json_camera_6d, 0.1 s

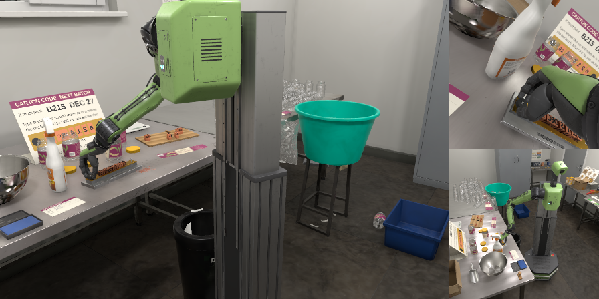R -514 97 1448, -4 94 35, -83 -22 51, 17, tips 14 31 124, 24 63 125, 5 63 124, -10 41 60. Base. Camera 614, -1 -94 -33
{"arm": {"position": [-0.514, 0.097, 1.448], "rotation": [-0.549, 0.272, -0.790, -0.835, -0.219, 0.505], "gripper": 0.017, "thumb": [0.014, 0.031, 0.124], "index": [0.024, 0.063, 0.125], "middle": [0.005, 0.063, 0.124], "ring": [-0.010, 0.041, 0.060]}, "base": [0.000, 0.000, 0.000]}

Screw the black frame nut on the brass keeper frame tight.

{"arm": {"position": [-0.515, 0.095, 1.449], "rotation": [-0.847, 0.167, -0.504, -0.530, -0.334, 0.779], "gripper": 0.002, "thumb": [0.017, 0.048, 0.118], "index": [0.022, 0.055, 0.123], "middle": [0.006, 0.057, 0.122], "ring": [-0.010, 0.041, 0.058]}, "base": [0.000, 0.000, 0.000]}
